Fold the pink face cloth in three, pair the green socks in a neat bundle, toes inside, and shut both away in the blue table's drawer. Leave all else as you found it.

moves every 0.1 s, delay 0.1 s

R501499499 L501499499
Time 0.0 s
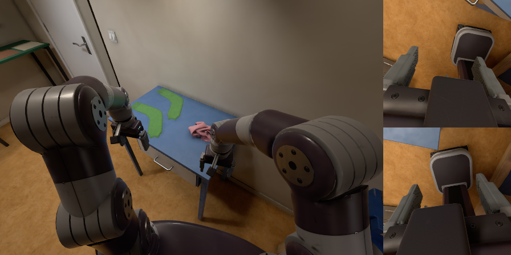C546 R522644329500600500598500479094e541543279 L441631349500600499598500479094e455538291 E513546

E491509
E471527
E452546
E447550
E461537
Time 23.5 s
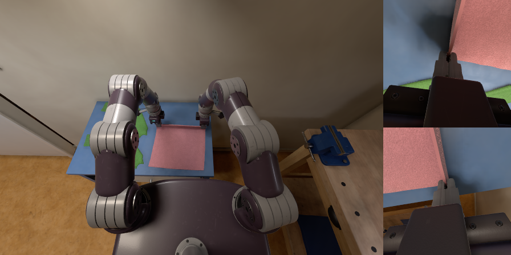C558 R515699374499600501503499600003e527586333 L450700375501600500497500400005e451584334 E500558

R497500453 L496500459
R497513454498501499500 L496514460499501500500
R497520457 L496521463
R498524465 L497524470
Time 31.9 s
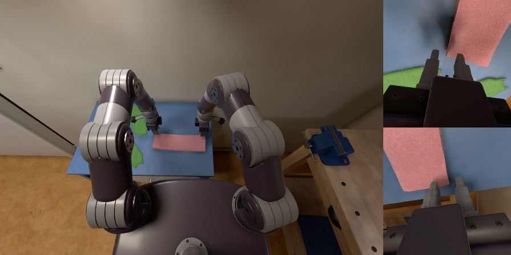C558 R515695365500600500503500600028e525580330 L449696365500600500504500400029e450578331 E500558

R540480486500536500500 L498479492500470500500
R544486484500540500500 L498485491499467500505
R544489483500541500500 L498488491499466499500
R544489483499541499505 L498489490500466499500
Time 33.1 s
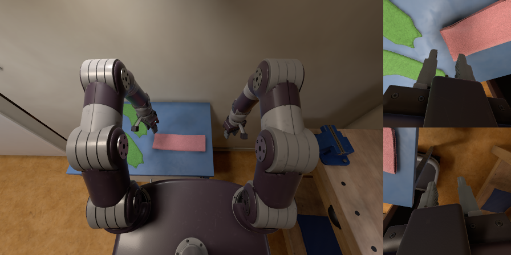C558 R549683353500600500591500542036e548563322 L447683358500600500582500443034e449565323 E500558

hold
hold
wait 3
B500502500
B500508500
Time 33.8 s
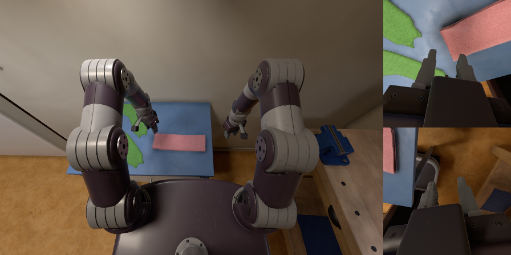C558 R549683353500600500591500542036e548563322 L447683358500600500582500443037e448565323 E500558

B500518500
R497499499500500500500 B501528499
B501536499
B501544499
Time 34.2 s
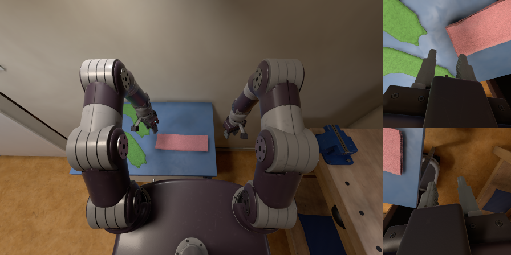C558 R548684353499600500591500542036e546563323 L446683358499600500582500443037e446565323 E500558

B501552500
L500499499 B501559499
B501564499
B501568499
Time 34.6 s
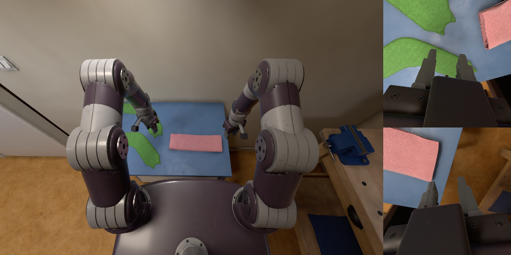C558 R548684353500600500591500542036e547564323 L446683358500600500582500443037e447565323 E500558

B501571499
R500499499 B501573499
B501573499
B501572499
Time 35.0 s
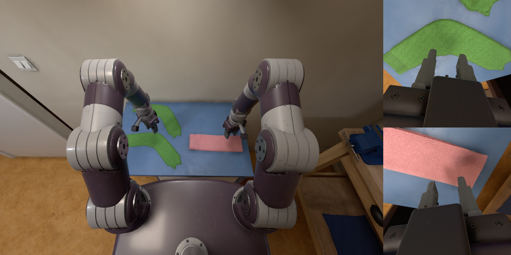C558 R549684353500600500591500542036e548564323 L447683358500600500582500443037e448565323 E500558

B501570499
B501567499
B501562499
B501556499
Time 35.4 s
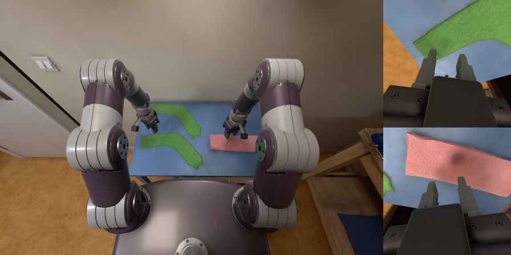C558 R549683353500600500591500542036e549564323 L447683358500600500582500443037e449565323 E500558

B501549499
B501540500
B501532500
B500523500
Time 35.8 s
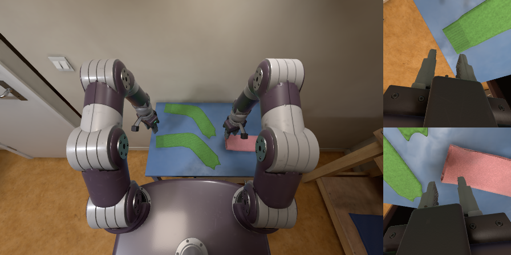C558 R550683353500600500591500542036e550564323 L447683358500600500582500443037e450565323 E500558

B500513499
hold
hold
hold
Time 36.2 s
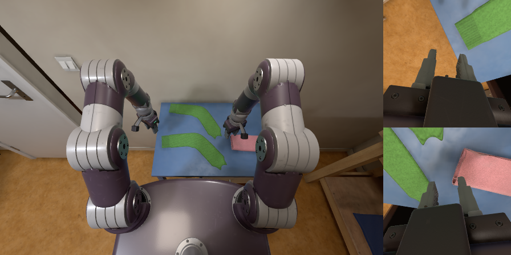C558 R550683353500600500591500542036e550564323 L448683359500600500582500443037e450565323 E500558

hold
hold
R493504505500517500500 L506504522503495500500
R489509510500534500500 L513508545506489499500
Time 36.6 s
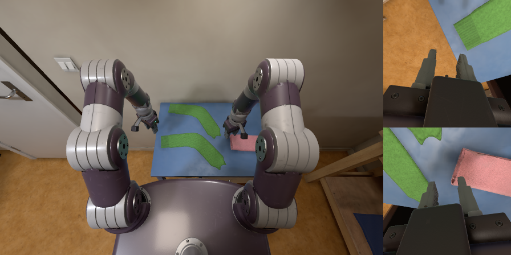C558 R549683353500600500591500542036e548564322 L447683358500600500582500443037e448565323 E500558

R487512514500542500500 L517511556507486499500
R487511514500542500500 L517511556508486498500
R486510513500543500500 L518511556508487498500
R486510512501543499500 L517510555508487497500
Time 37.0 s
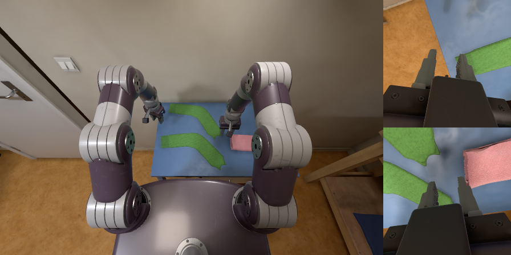C558 R544688358500600500599500490036e545569326 L453688379500600508591503458037e452575330 E500558

R486511512501542499500 L517510556509486496500
R487511512500542500500 L517510556509486496500
R487511513500542501500 L517511557508487496500
R487510512501540500500 L516510553508488496500
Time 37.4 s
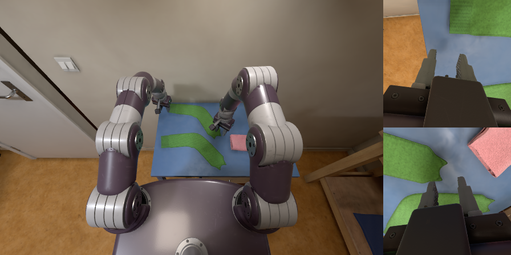C558 R538693364501600499576499435036e541575330 L459692403502598518597503477037e456592338 E500558

R491506507501526500500 L510506533506492497500
L504501512
R500498499
hold
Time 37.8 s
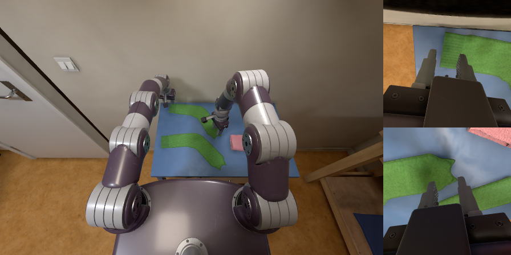C558 R535696367500600499545499411036e539579331 L464696417503597525599500489037e457608340 E500558

hold
hold
L499500499
R500499500 L499500498
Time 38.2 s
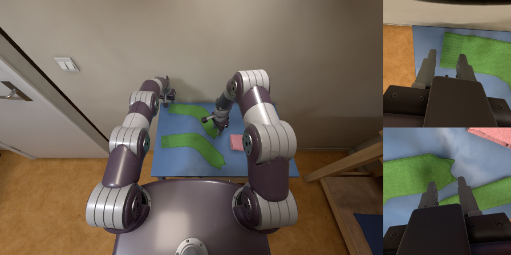C558 R535696367500600500546500411036e539579331 L464696417503597526599500489037e457608340 E500558

hold
hold
hold
R499513500 L500512496499500500500
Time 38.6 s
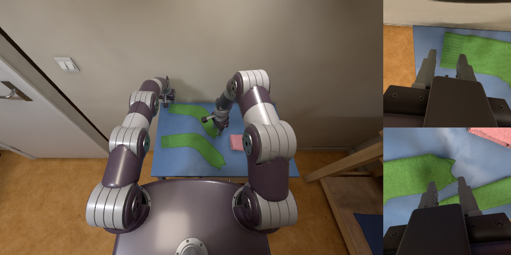C558 R535696368500600500546500411036e539579332 L463696417503597526599500489037e457608340 E500558

R499525501 L500525494
R499530500 L500531494499500500500
R500525500 L501524496
R500518499 L501517497501500500500
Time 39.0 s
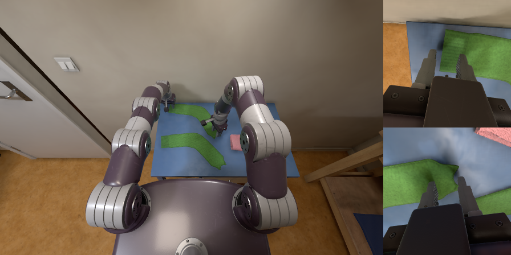C558 R534705368500600499546499411036e538586334 L463706415503597524599500489037e457615340 E500558

R500510499 L500510498502500500500
R500504498
hold
hold
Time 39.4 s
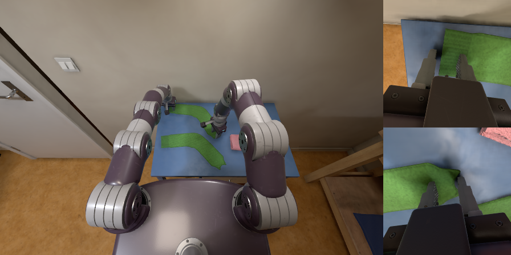C558 R534709369500600501546501411036e538590336 L464709416503597526599500489037e457620340 E500558

L500502499
L500504499
hold
hold
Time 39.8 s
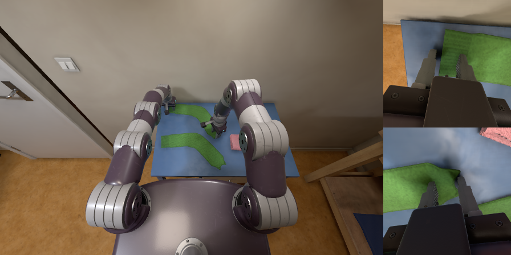C558 R534709369500600501546501411036e538590336 L464709416503597526599500489037e457621341 E500558

R499503500499500500490 L502504498500500500487
R498503502499500500490 L505504498501500500475
R497503503499500499490 L506504498
R497503505499500499490 L507504497501500501494
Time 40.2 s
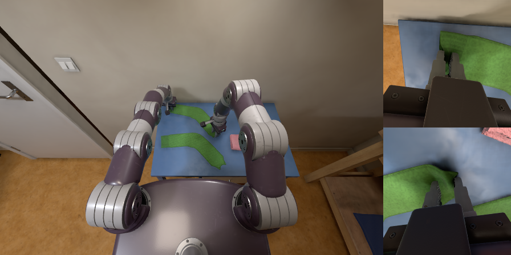C558 R534709370500600501546501411016e538590336 L465709416504596527599499488011e458620341 E500558

R497503505499500500492 L507504497500500500494
R497502505499500500492 L507504497500500500500
R498502503499500500495 L506503497
R498498502 L504500497
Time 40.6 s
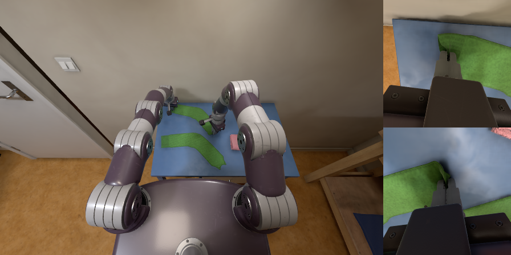C558 R533708373500600500545500411003e537592337 L467709416503596528599500489003e459619340 E500558

R498485503 L505486497498500500500
R497472504 L507473497496500500500
R498475502 L505474498
hold
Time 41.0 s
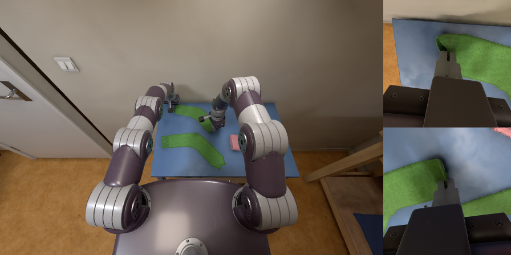C558 R532701373500600500546500411003e537587334 L469703415503597525599500489003e460614339 E500558

hold
hold
hold
hold
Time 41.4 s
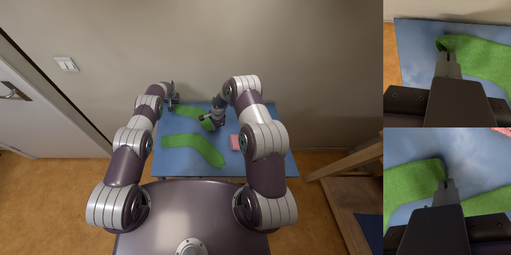C558 R532701373500600499546499411003e537586334 L469702415503597524599499489003e461612340 E500558

R500499499
R499495500 L501494498
R498480504 L505480498
R497465505 L508465495
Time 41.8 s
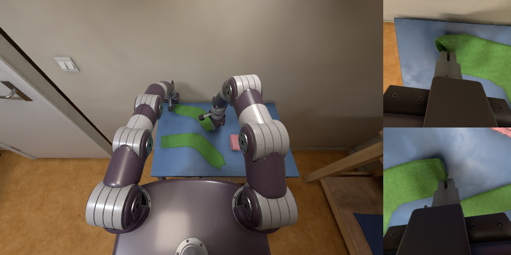C558 R531699374500600499546499411003e537585334 L470701415503597524599499489003e461612340 E500558

R497460499500498500500 L509460486498498500500
R499466489500497500500 L507465475496497500500
R502478479500495500500 L503478463495495500500
R504490470499494500500 L500490455493494500500
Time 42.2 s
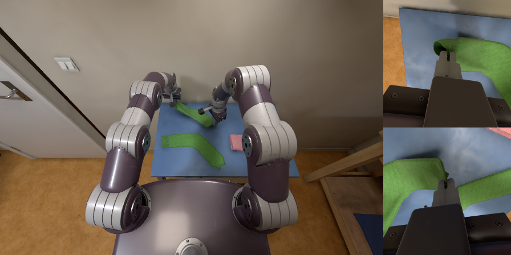C558 R531685372500600501548501412003e537574330 L473686408503598522600499491003e463595338 E500558

R505497465499494500500 L499498451492494500500
R505499464499494500500 L498500450492494500500
R505499463499494500500 L498501449492493500500
R505499463500494500500 L497501449492493500500
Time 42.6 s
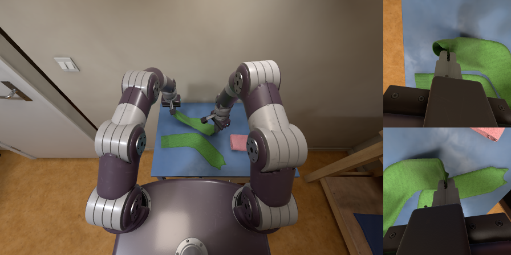C558 R533683359500600500556500417003e538567324 L473685389501599513600499501003e463580332 E500558

R505500464500494500500 L497502450492493500500
R505503465499494499500 L496505452492494500500
R503510466499495499500 L493512458494495501500
R500518468 L489519465496497501500
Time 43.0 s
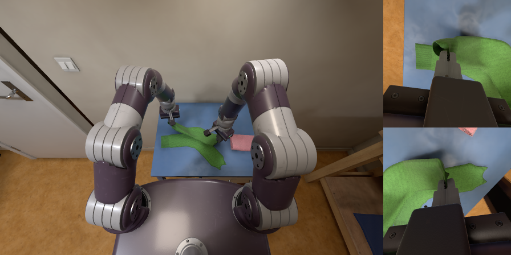C558 R535685345500600500562500422003e538562320 L471687370501600503600499510003e464573328 E500558

R498523471500499500500 L486524472497498500500
R498526474 L485527477
R497527475 L485528479
R498527476 L485528481
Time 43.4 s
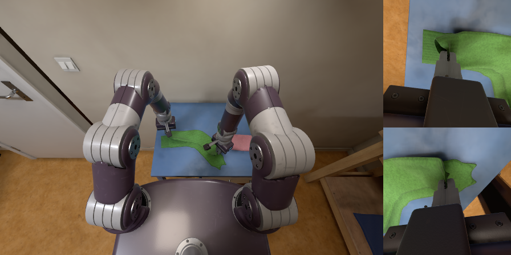C558 R535695333500600500564499423003e537568321 L466697358500600500599500512003e462575328 E500558

R501526479 L485526485
R503522484 L486522490500500501523
R502513491 L487512495
Re506507474 L488503497
